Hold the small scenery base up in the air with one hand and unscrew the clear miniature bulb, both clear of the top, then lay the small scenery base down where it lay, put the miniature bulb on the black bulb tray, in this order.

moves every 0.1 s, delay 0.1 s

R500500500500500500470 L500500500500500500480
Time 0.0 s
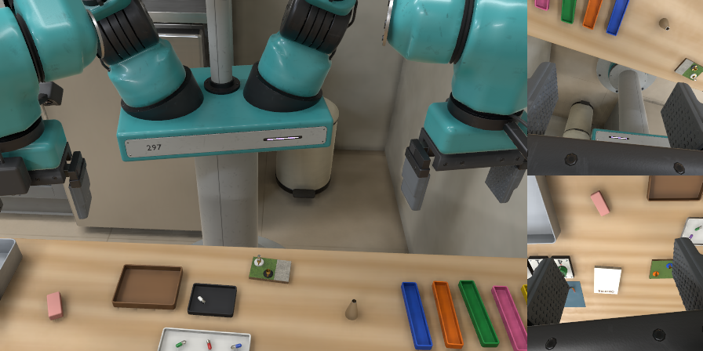C540 R434605357500600501599500512094 L555596355500600500401500488094

R502500501502502498500 L497501501500503500500
R505501503506505495500 L492504503500509500500
R508501505512510491500 L484508505500516500500
R512501508517515487500 L477511507500523500500
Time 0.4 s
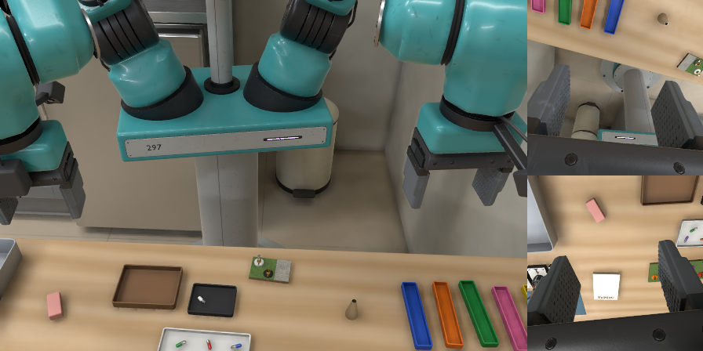C540 R436605358506600507600494506066 L553598356500600500400500497074

R515501509519518485500 L473513509500527500500
R517500509521519484500 L472515510500529500500
R517500509522519483500 L472516509500530500500
R517500508522519483500 L472516509500529500500
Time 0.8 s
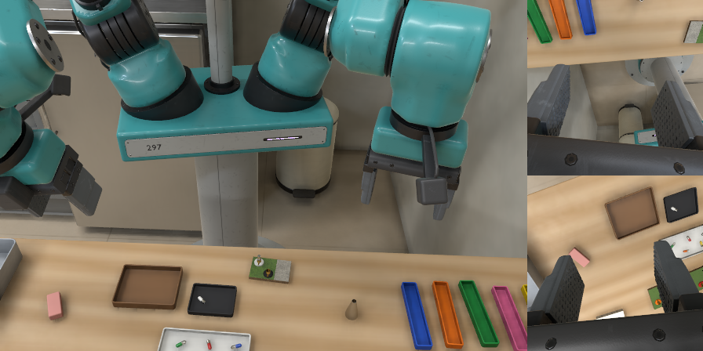C540 R442605362532590530593475475064 L541604360500600500408500538074

R517499508522519483500 L472517509500529500500
R517498507522519483500 L473518509500530500500
R516498507522519483500 L474519509500530500500
R516498506522519482500 L475521508500529500500
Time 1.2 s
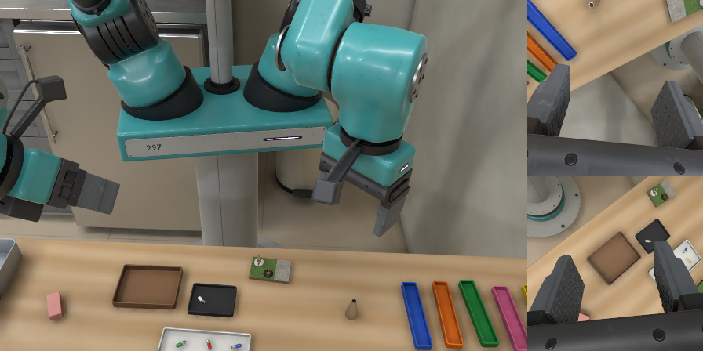C540 R449605364559569541577467445064 L530610363500600500430500571074

R516497506521520482500 L476522508500529501500
R515498505521520483500 L477522508500529501500
R515498505522519483500 L478523507500529500500
R515498504522519483500 L478526507500529500500
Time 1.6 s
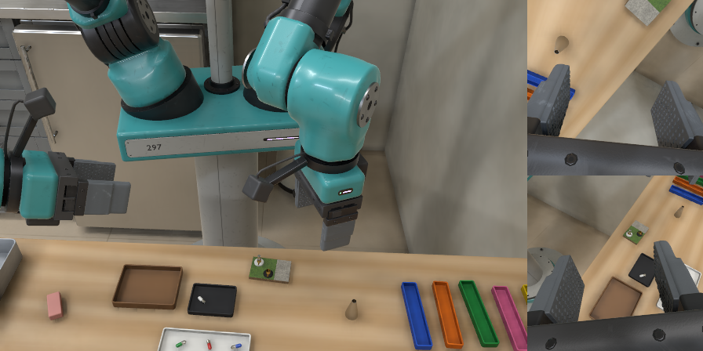C540 R457604367587533535544476414064 L519621367500600500473500596074

R513497503520517485500 L482524506500526500500
R510498503517515487500 L486521505500523500500
R507499502512512490500 L490516504500516500500
R505500501508508493500 L492513503500508500500
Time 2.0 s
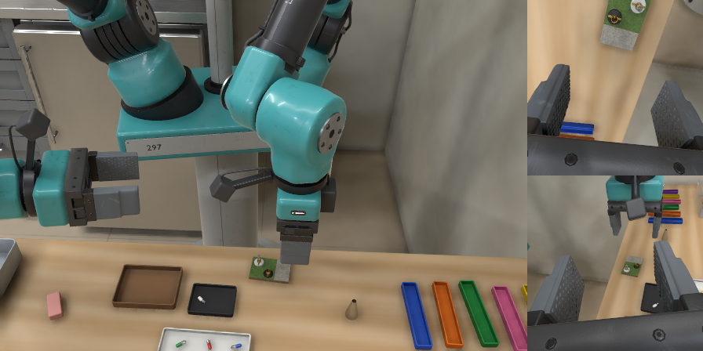C540 R462603368598506518518495402064 L511631370500600500511500599074

R503500501505504496500 L496508501500503500500
hold
hold
L500501500500500500482
L502509499
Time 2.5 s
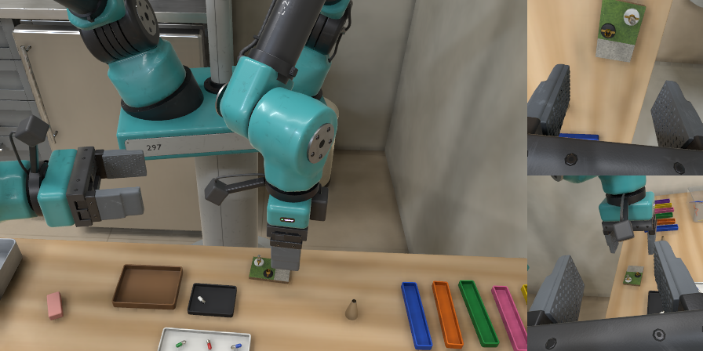C540 R463603368599500513513500401064 L510634370500600500516500599074

L504518498
L504526499
L502529499
L501524499
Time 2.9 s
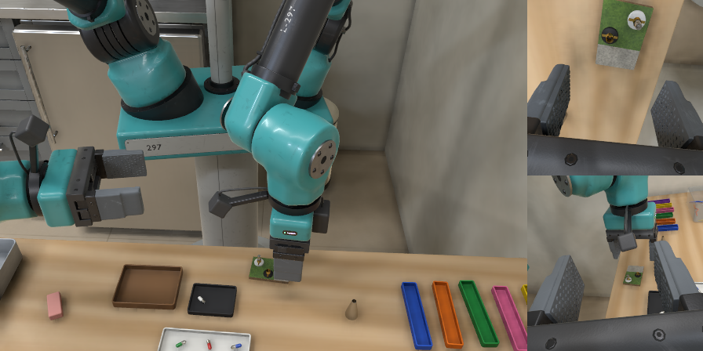C540 R463603369599500513513500401064 L511641370500600500516500599074

L500515500
L500508500
hold
hold
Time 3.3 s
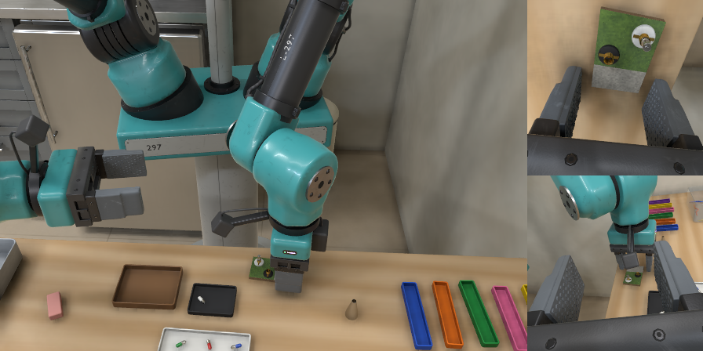C540 R463603368599500513513500401064 L511649369500600500516500599056

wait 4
L499502501
L499503501
L500504500
L500504500
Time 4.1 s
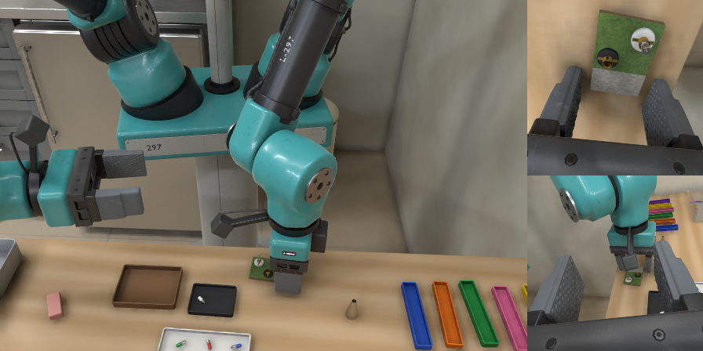C540 R463603368599500513513500401064 L511649370500600500516500599056

L500505500
L500500500
hold
hold
hold
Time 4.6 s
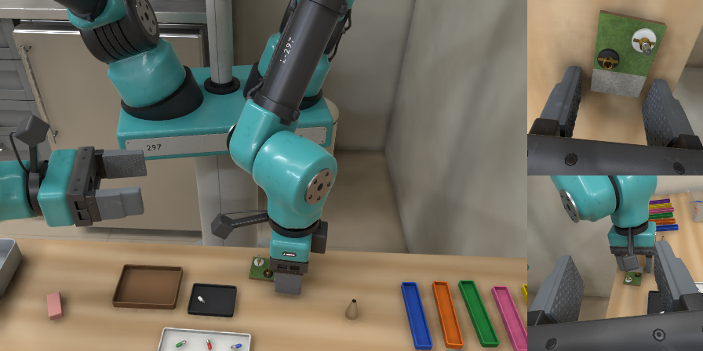C540 R463603369599500513513500401064 L511650370500600500516500599056

hold
hold
L500500500500500500464
hold
hold
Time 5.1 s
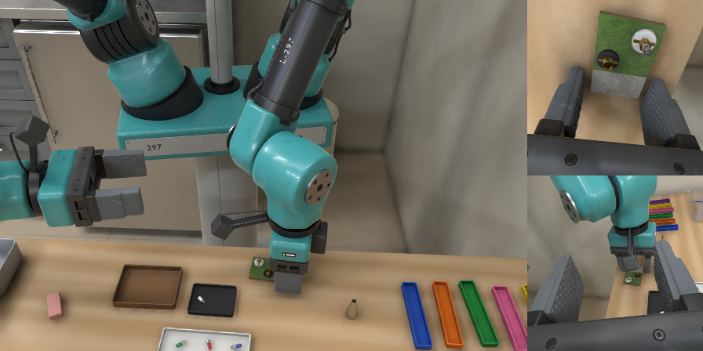C540 R463603369599500513513500401064 L511650370500600500516500599048

hold
hold
hold
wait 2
R506500501 L500491500
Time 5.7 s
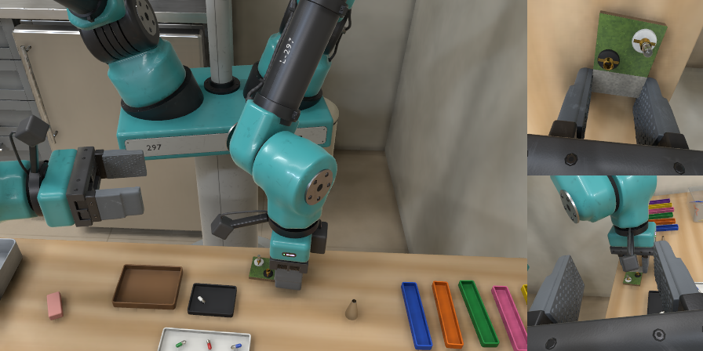C540 R463603369599500513513500401064 L511650370500600500516500599039

R514501502 L500479500500499500500
R524501504 L500466501500494500500
R531502505 L499455502500490500500
R534501505 L499449503500488500500
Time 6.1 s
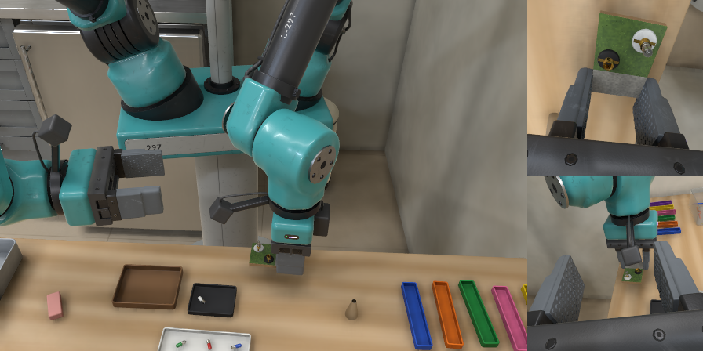C540 R469603369599500513513500401064 L511642370500600500512500599039

R533501504 L498450504500488500500
R530502505 L498457505500490500500
R525502504 L499465504500492500500
R517501503 L499475504501494500500
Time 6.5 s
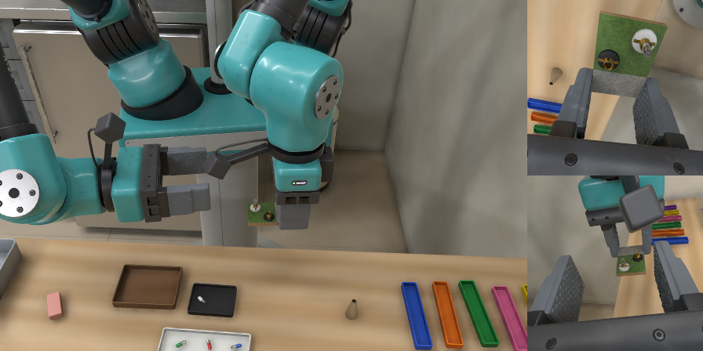C540 R483604372599501513513500401064 L510620372500600499495501600039

R511500502 L499484503501495500500
L499492501
R501500500
hold
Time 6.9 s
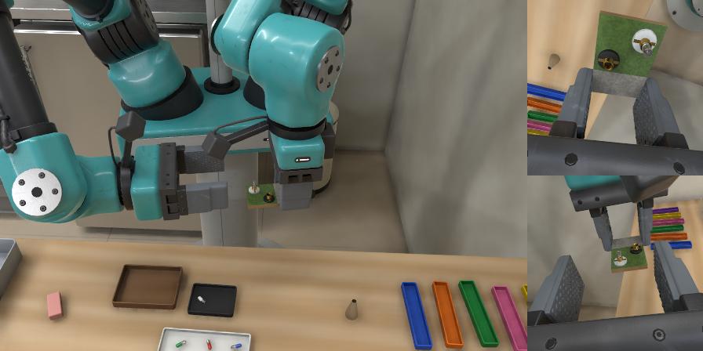C540 R489604373599501513513500401064 L510612373500600500488500599039

hold
R502500500500500500460 L500500504500490500500
R504500500500500500460 L500500509500479500500
R506499501500500500460 L499499513499472500500
R508499501500500500461 L497500514500468500500
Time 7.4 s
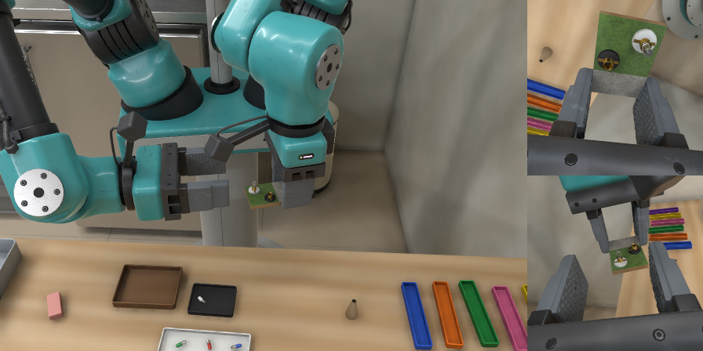C540 R490604373599501513513500401052 L510612375500600500472500596039

R509499501 L495500514500467501500
R509499501 L493501513500466501500
R509499501 L491500512500467500500
R509500501 L490499510501467500500
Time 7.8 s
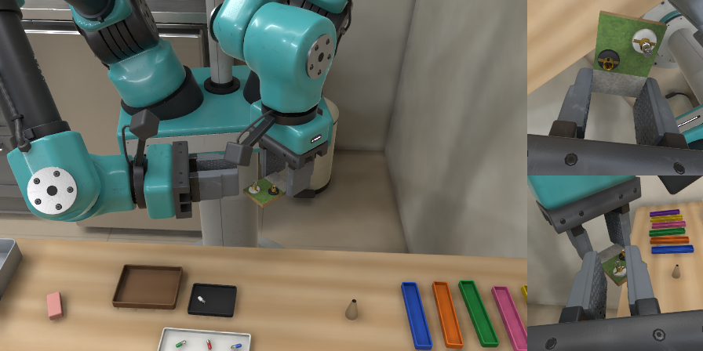C540 R493603373599501513513500401016 L508612381500600499429500571039

R509500501 L489499509501466500500
R509499501 L487500508500466500500
R508499501 L486500506500466500500
R506500501 L487500504500468500500
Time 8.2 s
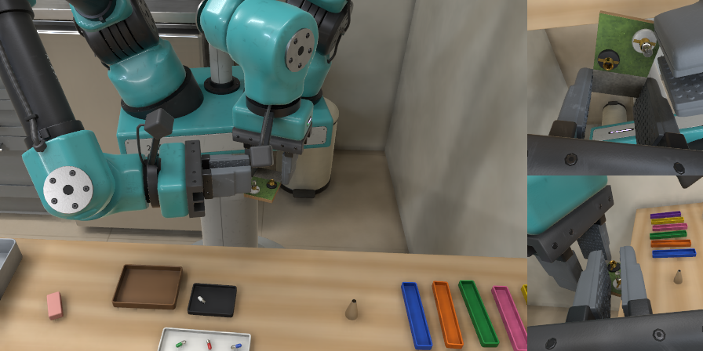C540 R497603373599501513513500401013 L503612385500600500404500527039

R504500501 L490500502500476500500
R503500500 L493500501500484500500
R502500500
R500500500500500500487 L499500500500498500500
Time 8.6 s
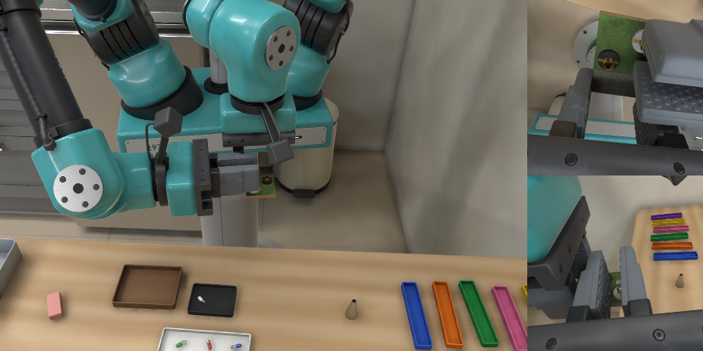C540 R499603374599501513513500401013 L498612386501600500401501490039

hold
R500500500
hold
L501500500500502500500
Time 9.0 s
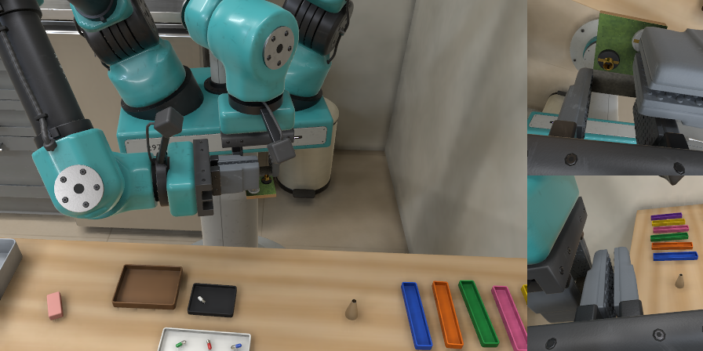C540 R499603374599501513513500401004 L498612386501600500401501488039

L506500499500514500500
L511500498500527500500
L515500494500537500500
L517500491500544500500
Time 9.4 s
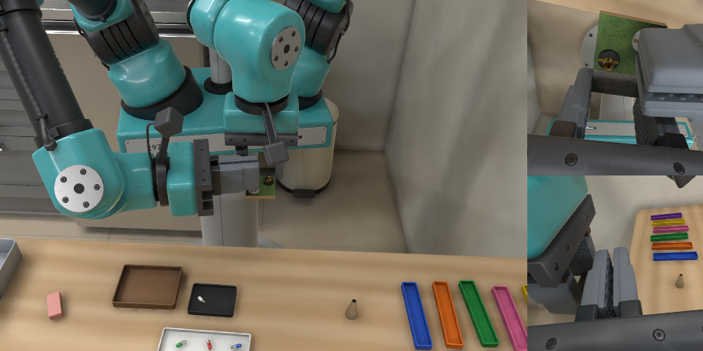C540 R500603374599501513513500401003 L501612386500600500400500509039

L516500488500547500500
L514500485499546500500
L511500483499547500500
L508500482500546499500
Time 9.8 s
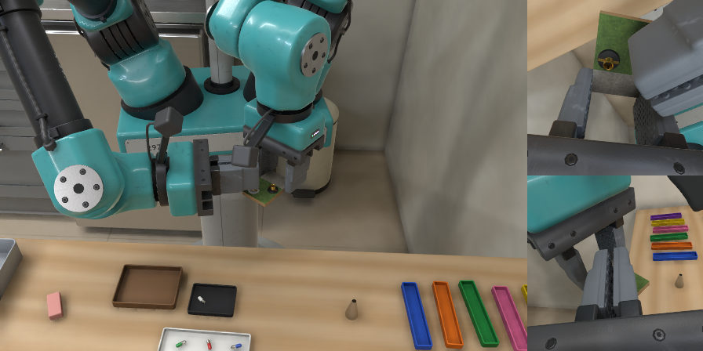C540 R499603374599501513513500401003 L507612381499600500429500570039

L505500480500546499500
L501500479499548500500
L497500479499549500500
L493500480499550500500
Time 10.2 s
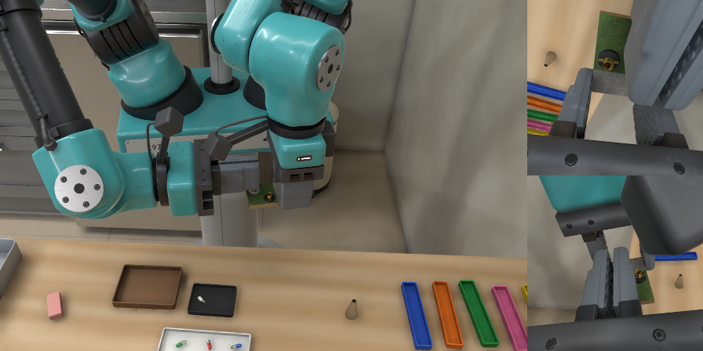C540 R500603374599501513513500401003 L510612372500600500492500600039

L490500481500550500500
L486500483500551500500
L483500486500550500500
L484500490499543500500
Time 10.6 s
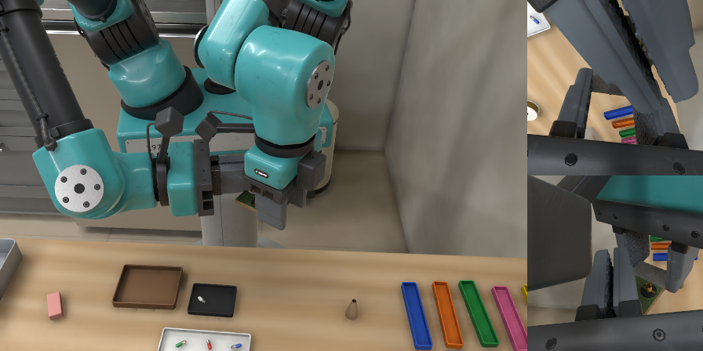C540 R500603374599501513513500401003 L505612364500600500564500577039

L488500494499531501500
L492500497500518501500
L497500499500507500500
hold
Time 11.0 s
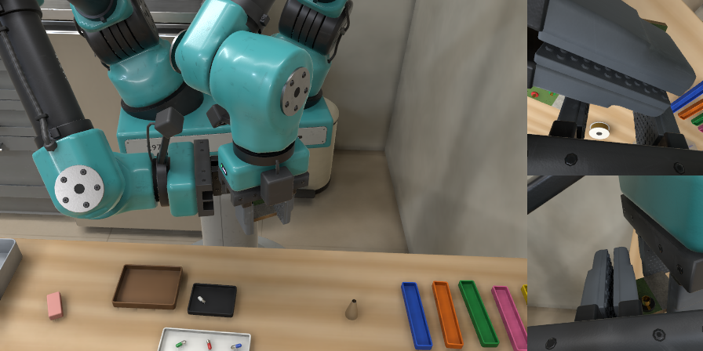C540 R500603374599501513513500401004 L500612361500600500592500539039

hold
R500499501500500500510 L501499500500499500500
R500499500500500500509 L502499500500495500500
R500500500 L507500502500483500500
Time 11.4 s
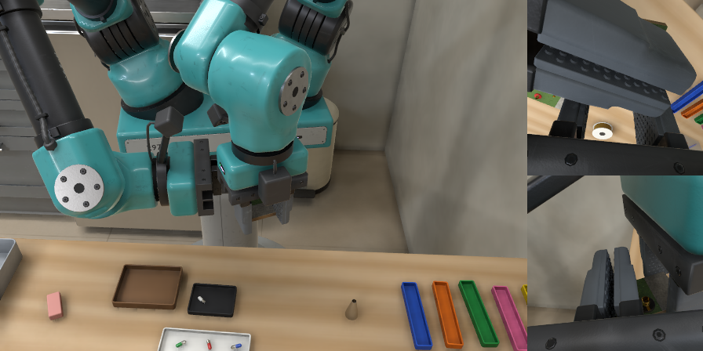C540 R500603374599501513513500401009 L500612361500600500593500537039

L513500505500469500500
L516500509500458500500
L516500513500452500500
L515500517500450500500
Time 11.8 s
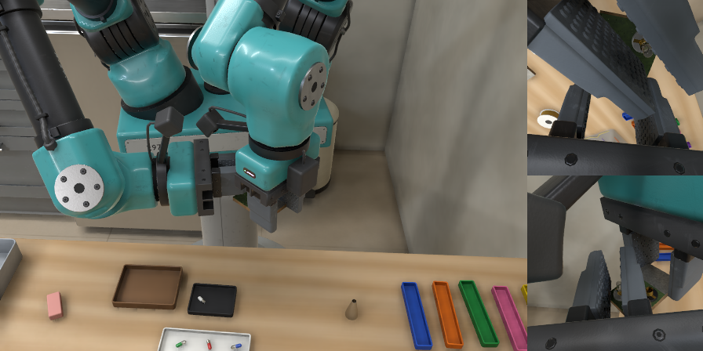C540 R500603374599501513513500401013 L505612363500600500569500572039

L512500519500449500500
L507500520500450500500
L503500521501451500500
L498500521500452500500
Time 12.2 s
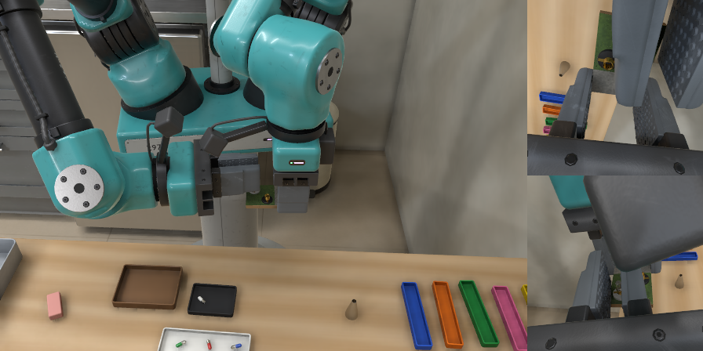C540 R500603374599501513513500401013 L510612371500600499500501600039

L495500520500453500500
L492499518500454501500
L489500516500454501500
L486500515501453500500
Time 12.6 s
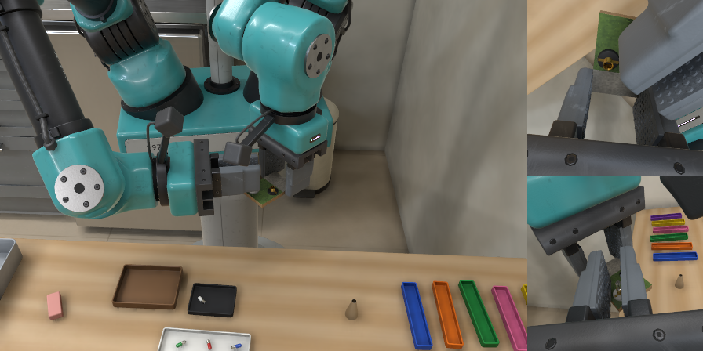C540 R500603374599501513513500401013 L508612380500600499434501575039

L484500512501453500500
L482500509500454500500
L485500506500462500500
R500500500500500500487 L489500503500474501500
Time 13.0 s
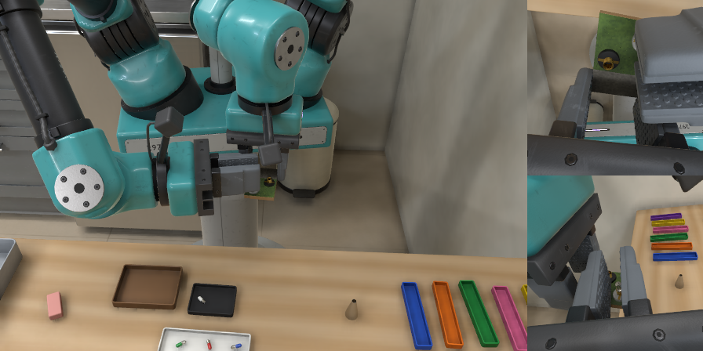C540 R500603374599501513513500401013 L500612386501600500400501507039

L494500500500486501500
L498500500500494500500
R500500499 L500500500
L501500500500501500500
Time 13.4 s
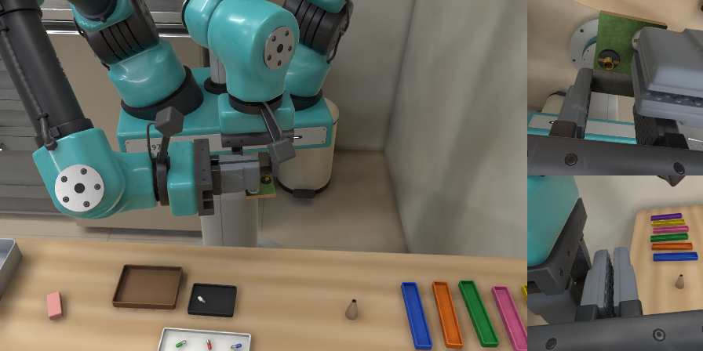C540 R500603374599501513513500401004 L498612386500600500401500488039

L505500499500510500500
L510500499500523500500
L515500496500535500500
L517500493500543500500
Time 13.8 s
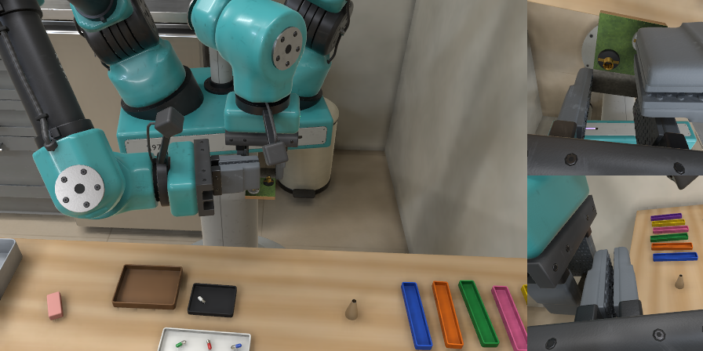C540 R500603374599500513513500401004 L501612386500600500401500511039

L517500489500546499500
L515500486499547499500
L513500484500547500500
L509500483500546500500
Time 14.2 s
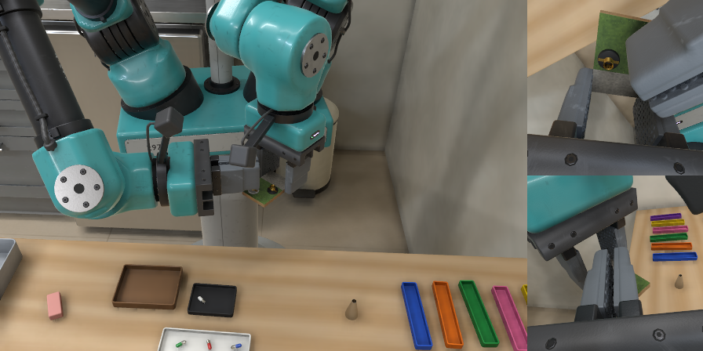C540 R500603374599500513513500401004 L508612380500600500432500573039

R499500500 L506500481499546500500
L502500480499548500500
L499500479500549499500
L495500480500550500500
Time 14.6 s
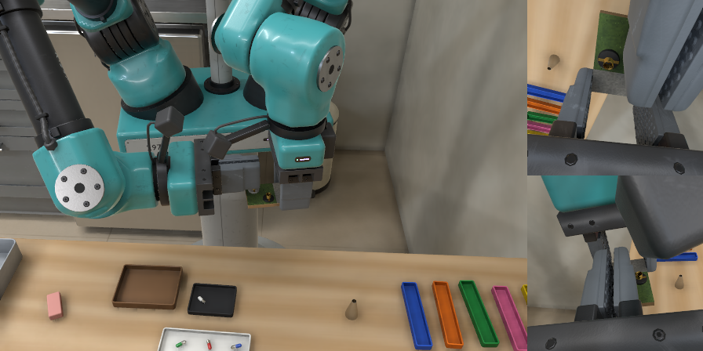C540 R500603374599500513513500401004 L510612372500600500496500600039

L491500481499550500500
L487500483499551500500
L483500485500552500500
L484500489500546500500
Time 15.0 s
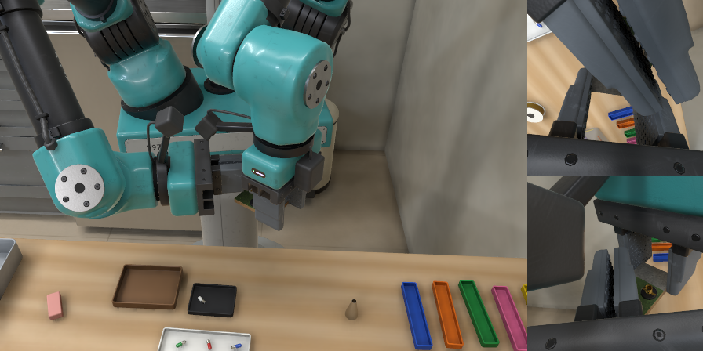C540 R500603374599500513513500401004 L505612364500600500567500574039

L487500493500536500500
R500500500500500500510 L492500497500523501500
R499500500500500500509
L503500501499494500500
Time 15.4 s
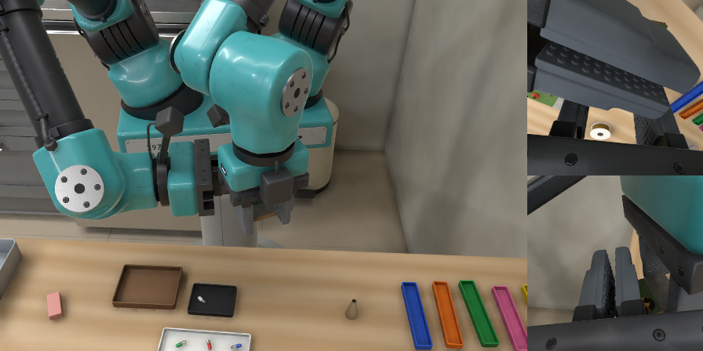C540 R500603374599500513513500401011 L500612361499600501593500537039

L509500504500477500500
L514499507500463500500
L516500511500455500500
L516500515500450500500
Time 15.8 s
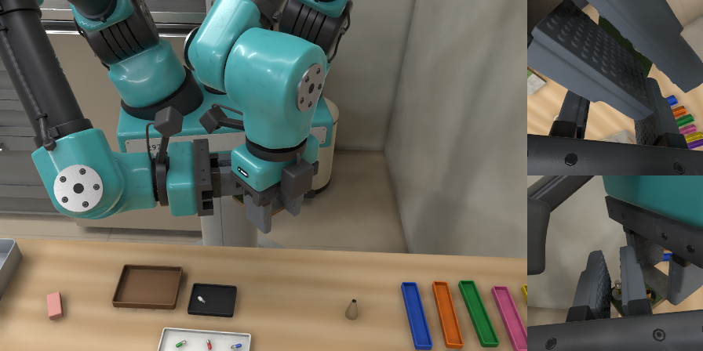C540 R500603374599500513513500401013 L504612363499600500577500564039

L513500518500449500500
L509500519500450500500
L505500521501451500500
L502500521501451500500
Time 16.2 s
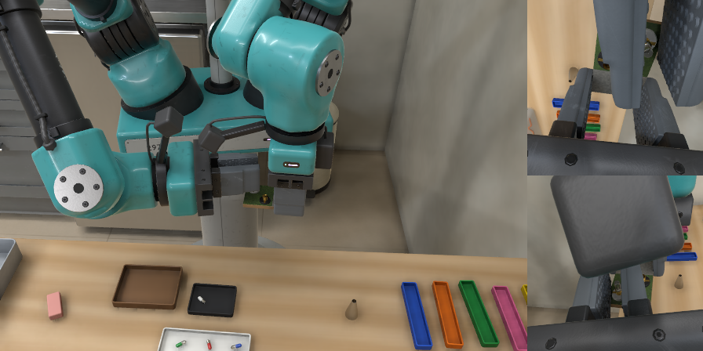C540 R500603374599500513513500401013 L510612371500600499502501600039

L498500520500452500500
L494500519500453500500
L490500518501454500500
L488500516501453500500
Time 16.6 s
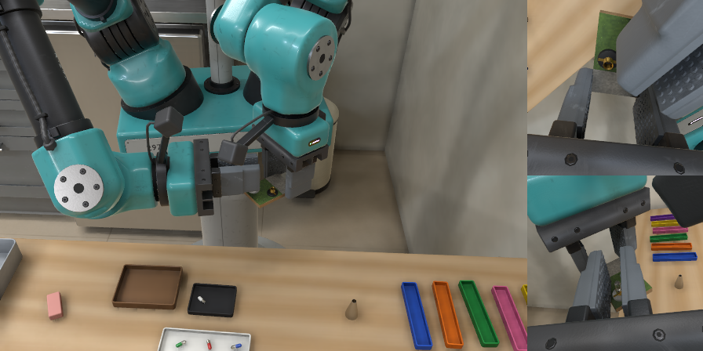C540 R500603374599500513513500401013 L509612379500600499442501582039

L485499514500453500500
L483500511500453500500
L483500507500456500500
L487500504500466501500
